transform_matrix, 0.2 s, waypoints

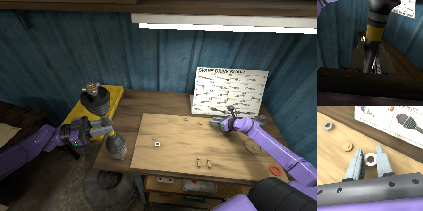R 488 -549 42, 77 14 -62, 19 -98 0, 26. L 492 10 290, -16 -99 1, 99 -16 1, 25. Base. Head -23 45. Camera 126 -33 714, 65 -28 -71, -40 -92 0
right matrix: 0.607 0.185 0.773 0.488 0.118 -0.983 0.143 -0.549 0.786 0.004 -0.618 0.042; gripper: 0.026
left matrix: 0.004 0.988 -0.156 0.492 -0.011 -0.156 -0.988 0.010 -1.000 0.006 0.010 0.290; gripper: 0.025
base: 0.000 0.000 0.000
head: -0.409 0.785

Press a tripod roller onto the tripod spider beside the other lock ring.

right matrix: 0.604 0.412 0.682 0.479 0.372 -0.903 0.217 -0.503 0.705 0.123 -0.698 0.130; gripper: 0.000
left matrix: 0.005 0.988 -0.156 0.491 -0.017 -0.156 -0.988 0.009 -1.000 0.008 0.016 0.290; gripper: 0.015
head: -0.392 0.785
